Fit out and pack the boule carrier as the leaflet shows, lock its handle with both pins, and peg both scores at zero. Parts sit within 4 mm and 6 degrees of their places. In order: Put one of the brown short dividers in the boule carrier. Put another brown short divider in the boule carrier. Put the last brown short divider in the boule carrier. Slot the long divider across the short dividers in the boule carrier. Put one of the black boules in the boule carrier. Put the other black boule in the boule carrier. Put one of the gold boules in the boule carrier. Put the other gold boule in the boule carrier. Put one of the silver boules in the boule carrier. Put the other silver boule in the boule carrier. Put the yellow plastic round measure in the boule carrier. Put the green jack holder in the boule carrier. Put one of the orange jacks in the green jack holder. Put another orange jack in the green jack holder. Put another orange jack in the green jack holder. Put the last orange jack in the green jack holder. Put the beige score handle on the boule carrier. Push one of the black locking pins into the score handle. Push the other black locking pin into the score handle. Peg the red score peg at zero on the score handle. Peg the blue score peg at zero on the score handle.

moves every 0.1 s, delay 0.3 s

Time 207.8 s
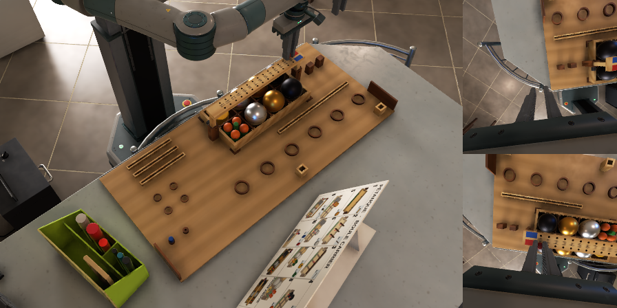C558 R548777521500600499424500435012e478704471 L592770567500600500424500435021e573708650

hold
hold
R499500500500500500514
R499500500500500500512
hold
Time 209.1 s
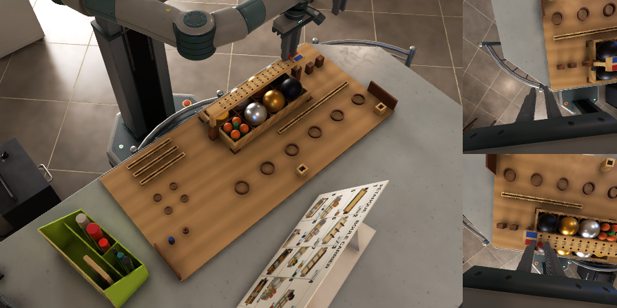C558 R548775521500600499424500435024e478704471 L592770567500600500424500435021e573708650

R464506445500501500500
R463509444500501500506
R463510445500501501500
R463510445500501501500
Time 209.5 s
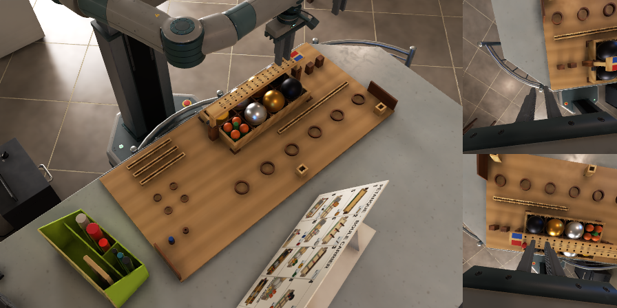C558 R539771506500600499423500436024e467701455 L592770567500600500424500435021e573708650

R464509445500501501500
R464509445
R464509444500501500500e455504470
R464509444e456504473
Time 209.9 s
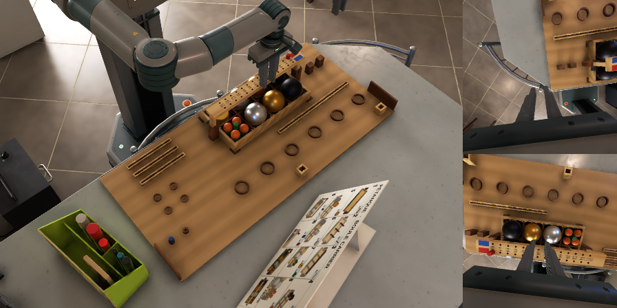C558 R526775486500600500422500437024e451703440 L592770567500600500424500435021e573708650

R463509445500501500500e455504475
R463510445500501501500e455505478
R463510445500502501500
R464509444
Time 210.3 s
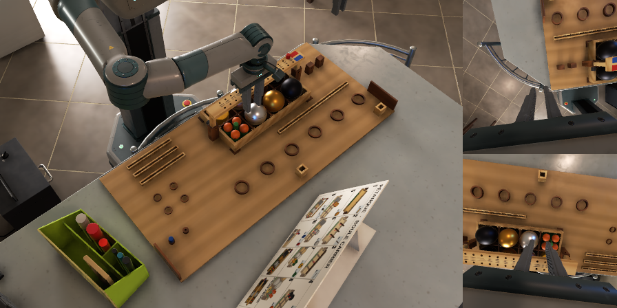C558 R516778469501600500422500438030e439704432 L592770567500600500424500435021e573708650

R464509444
R464510444500501500500
R464510445
R464509444
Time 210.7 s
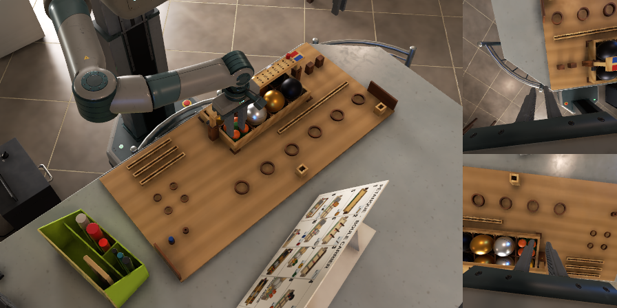C558 R504782449500600500421500439030e422706424 L592770567500600500424500435021e573708650

R464509444499501500500
R464509444
R464510445e471502496
R464510445500501500500 Le502497497
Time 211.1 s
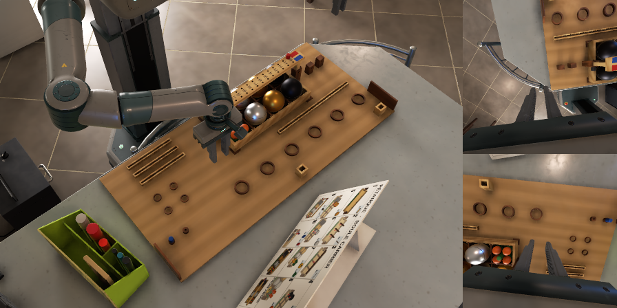C558 R492785429500600501420500440030e407709420 L592770567500600500424500435021e573708650

R464509444
R464508444500502500500
R463511445
R464511446
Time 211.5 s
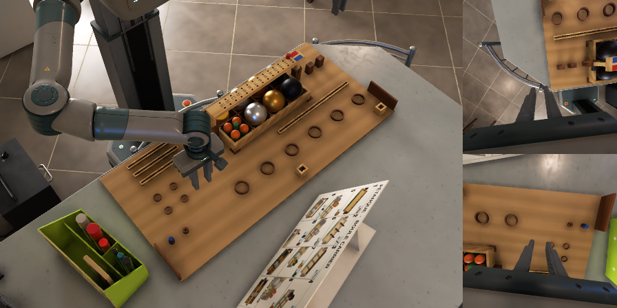C558 R479789409500600500420500440030e395709418 L592771567500600500424500435021e573708650

R467514448499501500500
R471518455
R480520470
R489517484
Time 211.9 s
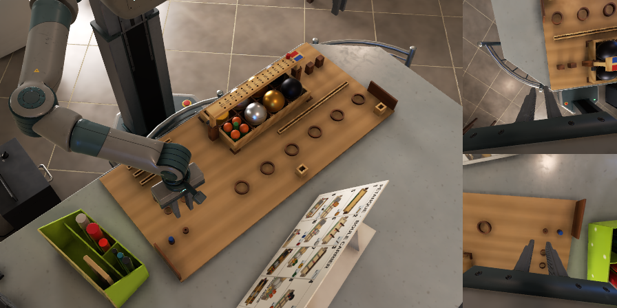C558 R467793389500600501419500442030e388711418 L592770567500600500424500435021e573707650

R496512495
R498507499
hold
hold
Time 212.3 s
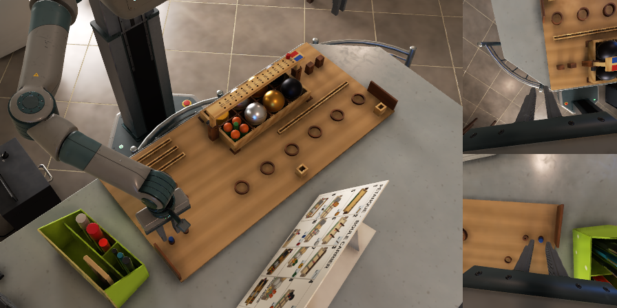C558 R460800377500600501418500442030e387715418 L592770567500600500424500435021e573707650

R499500501
hold
hold
hold
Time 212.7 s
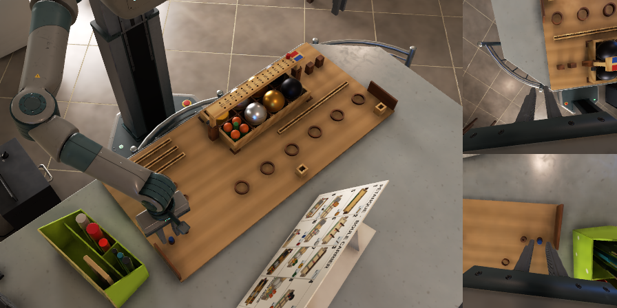C558 R459802377500600500418500442030e387716418 L592770567500600500424500435021e573707650

hold
hold
R500499501
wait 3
R499506500
R500513500
R499519500500500499500
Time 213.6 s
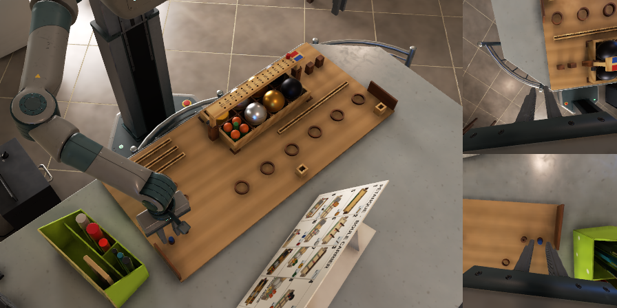C558 R460802377500600500418500442030e387716418 L592770567500600500424500435021e573707650

R499518500
R499512500
hold
R499501501
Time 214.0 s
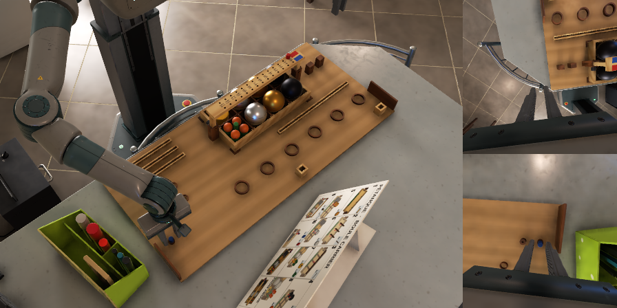C558 R460807377500600501418500442030e388718419 L592770567500600500424500435021e573707650

R499499501499500500470
hold
hold
hold
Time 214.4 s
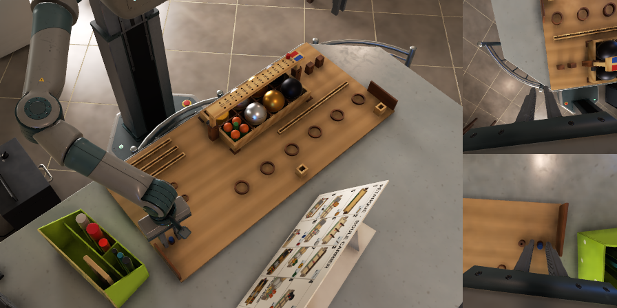C558 R460809376500600500418501442028e388719419 L592770567500600500424500435021e573707650

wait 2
R499493501
R501486504
R509481516
R519480531
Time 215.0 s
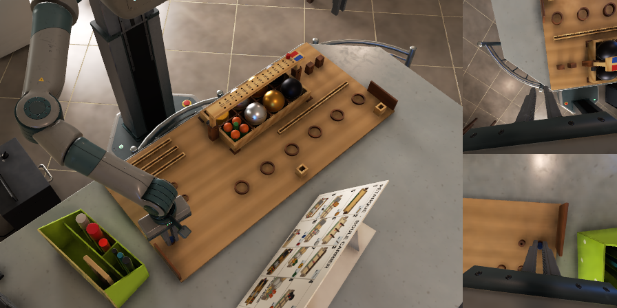C558 R460808376500600500418500442012e388719419 L592770567500600500424500435021e573707650

R528482543
R532484550501499500500
R534486553
R534486553501499500500
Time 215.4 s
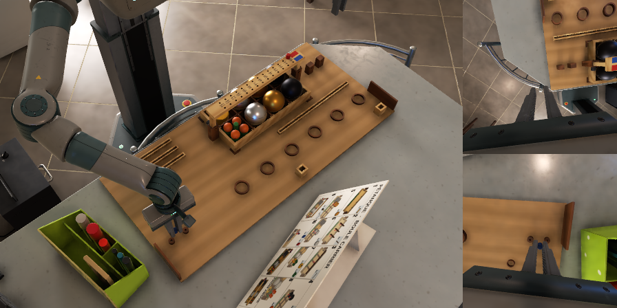C558 R464803383500600499418500442012e387717418 L592770567500600500424500435021e573707650

R534486554501499500500
R533486554
R533486554501499500500e531492503
R533486553e534492504
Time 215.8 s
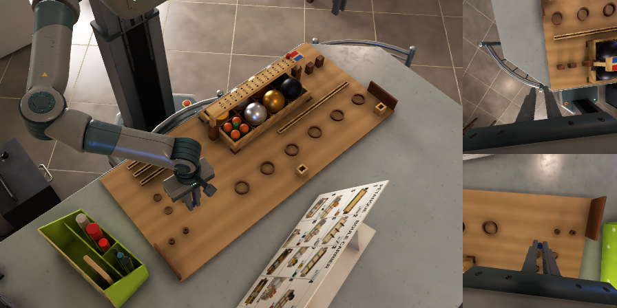C558 R478797403500600499419500442012e395714419 L592770567500600500424500435021e573707650

R534486553500498500500
R534486553
R534486553
R533485553501499500500
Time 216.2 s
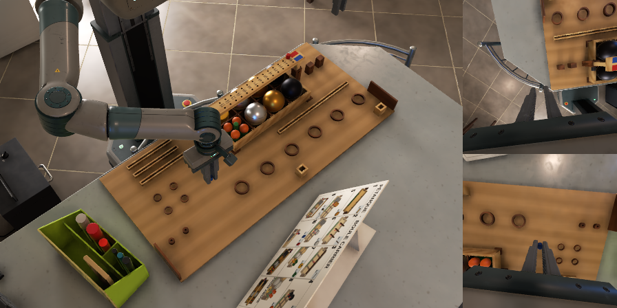C558 R488793420500600500419500441012e402712419 L592770567500600500424500435021e573707650

R533485553
R533486553
R533486553500499499500
R533486553
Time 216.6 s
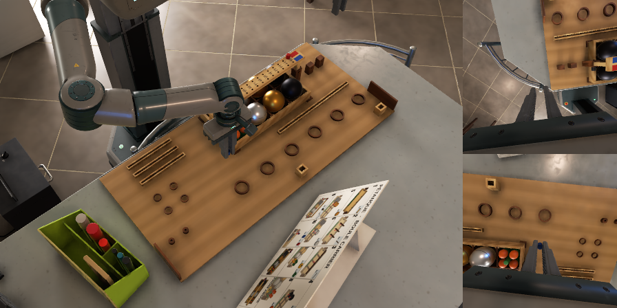C558 R501788439500600500420500440012e416710422 L592770567500600500424500435021e573707650

R533486553501499499500
R534486553501499500500
R534486553
R534486553500499499500
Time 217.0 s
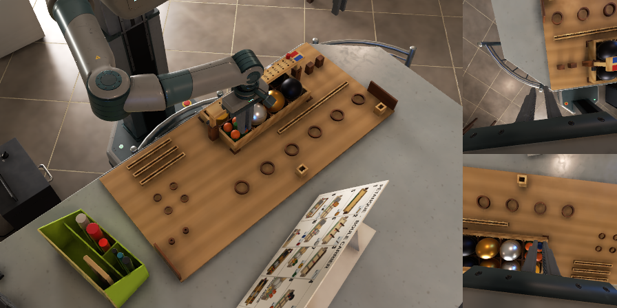C558 R513784457500600500421500439012e431708428 L592771567500600500424500435021e573707650

R533486553500498499500
R533486552
R533485553
R533485553
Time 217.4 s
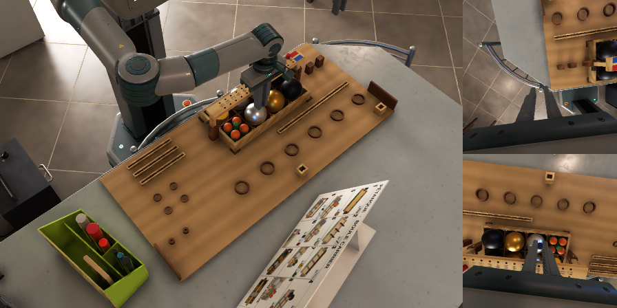C558 R527779478500600500422500438012e451706440 L592771567500600500424500435021e573707650

R533486553500499499500
R533486552
R532487551500499499500
R530489547500499499500
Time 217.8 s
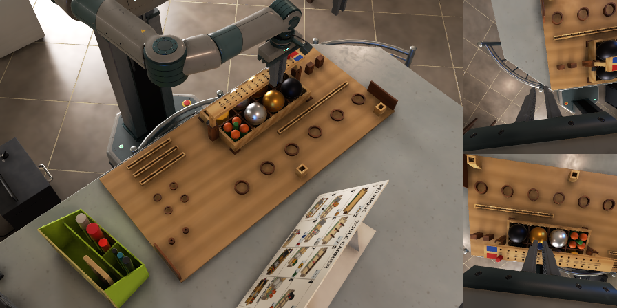C558 R538774495500600500422500437012e462704450 L592770567500600500424500435021e573707650

R522496536
R513502522
R505505510
R501505503
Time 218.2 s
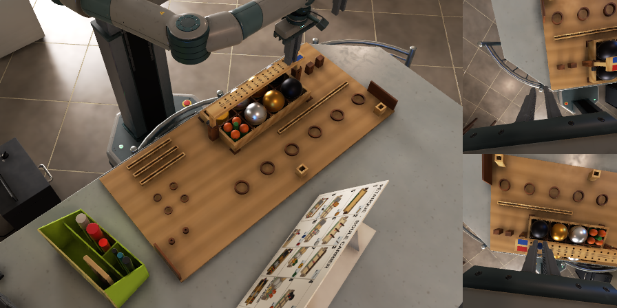C558 R550770514500600500423500436012e477702469 L592771567500600500424500435021e573707650

hold
R498501501
R498500501
hold
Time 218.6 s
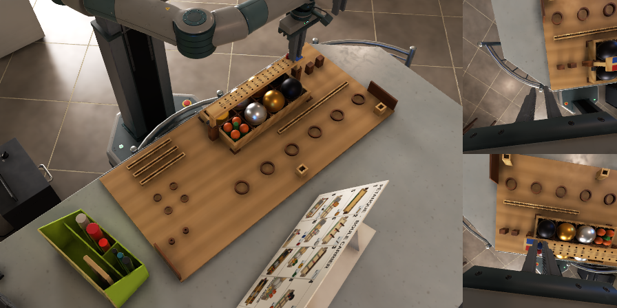C558 R552772516501600500423501436012e478703471 L592770567500600500424500435021e573707650

hold
hold
hold
hold
R498499500
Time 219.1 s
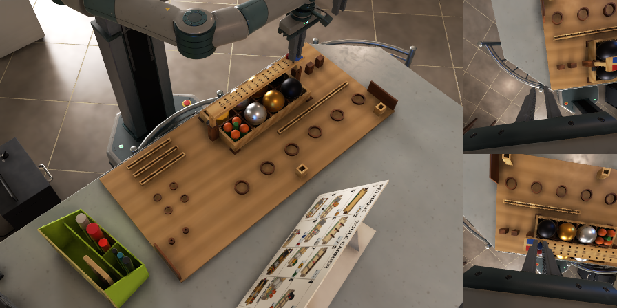C558 R552773516501600500423501436012e478703471 L592770567500600500424500435021e573707650

R497499500
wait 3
R499499500500500501500
R498501500
R498502500
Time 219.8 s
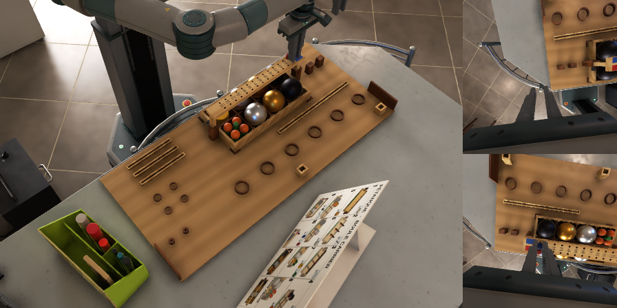C558 R552773516501600500423501436012e478703471 L592770567500600500424500435021e573707650

R498504500
R498504500
R498505500
R498504500
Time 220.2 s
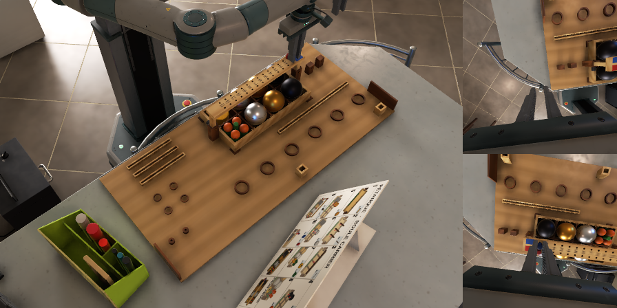C558 R552773516500600500423500436012e479703471 L592771567500600500424500435021e573707650

R498505500
R498504500
R498505500
R499504500
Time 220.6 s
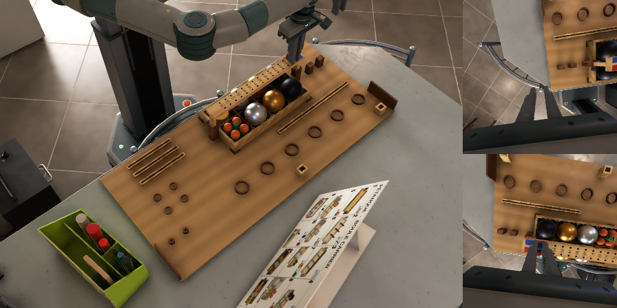C558 R552775516500600500423500436012e479705471 L592770567500600500424500435021e573707650

hold
hold
hold
R498500500499500500514
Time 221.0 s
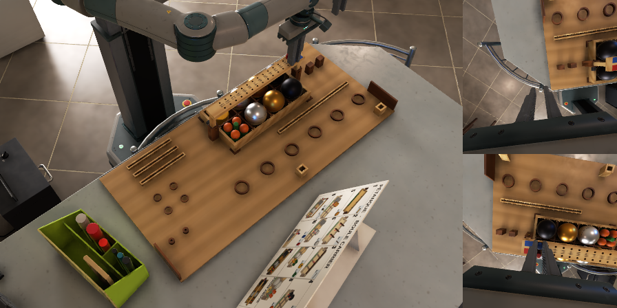C558 R552777516500600500423500436012e479706471 L592770567500600500424500435021e573707650

R498499500499499500511
R498499500
R498498500500500500500
R498498500
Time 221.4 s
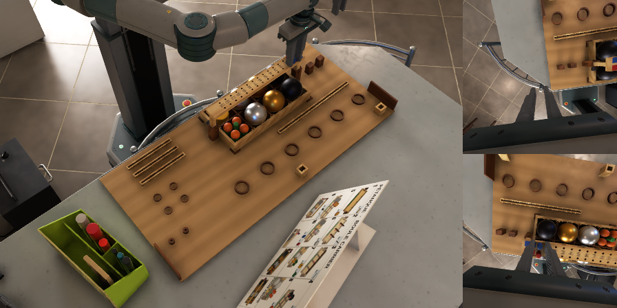C558 R552778516499600500423499436026e479706472 L592770567500600500424500435021e573707650

R498493500
R497487500
R489480501
R479476502
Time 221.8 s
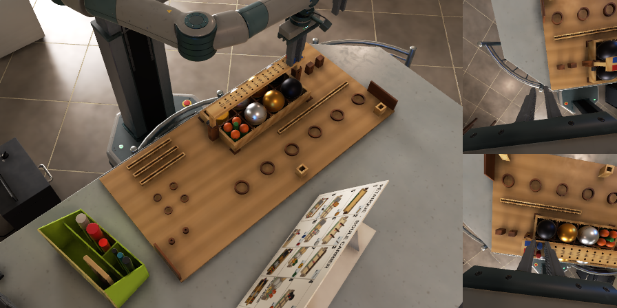C558 R552777516499600500424499435023e479706472 L592770567500600500424500435021e573707650

R464474502
R453475502
R446476503e477482470
R443477503
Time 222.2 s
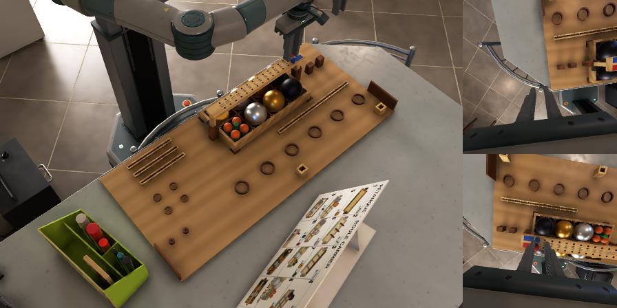C558 R548771517500600499424499435023e477702470 L592771567500600500424500435021e573707650

R442478504
R443478504
R445480504
R450483503
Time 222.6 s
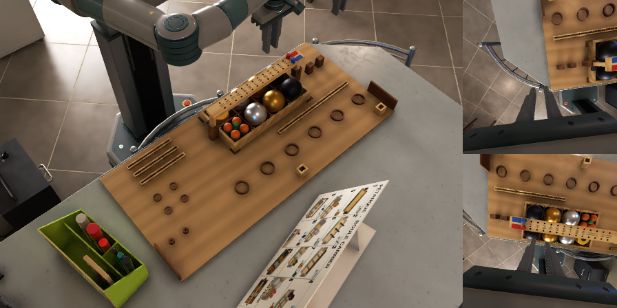C558 R527762517501600499424500435023e467694456 L592770567500600500424500435021e573707650

R462491502
R475499501
R487504501
R495505501
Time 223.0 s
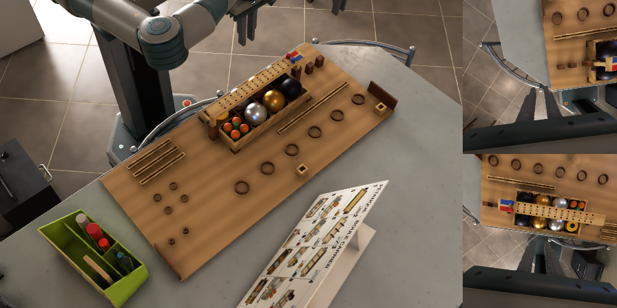C558 R510756518500600499424500435023e460690450 L592770567500600500424500435021e573707650

hold
R498502501
hold
hold
